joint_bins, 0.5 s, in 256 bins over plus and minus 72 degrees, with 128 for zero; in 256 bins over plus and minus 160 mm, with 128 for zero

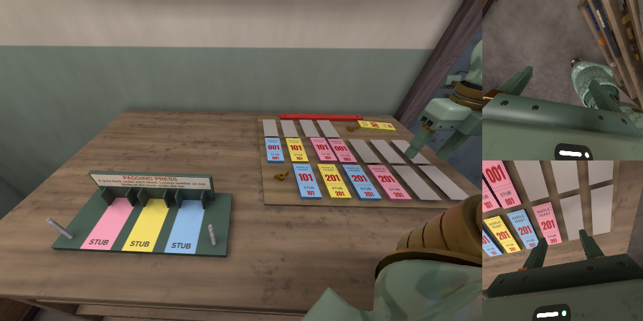R joints 110 127 -72 114 155 -145 84, 204 -593 117, 0 0 -100, -62 -78 0, 62. L joints -30 76 62 139 148 -138 91, 320 403 58, 0 0 -100, 0 -100 0, 110. Torso joints 194. Base. Head -37 41. Camera 200 -50 384, 60 -45 -66, -60 -80 0

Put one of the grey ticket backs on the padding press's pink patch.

137 139 111 126 104 144 101 144 128 128 129 128 129 127 129 255 127 128 128 128 128 128
